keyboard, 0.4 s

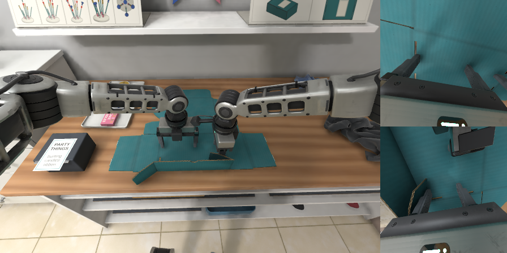R 100 473 316, 0 100 0, -4 0 100, 60. L -42 482 349, 0 100 1, 100 0 2, 110. Base. Head 4 48. Camera 496, 0 74 67, 100 0 0

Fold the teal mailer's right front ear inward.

R> d59 r9 w14 e6
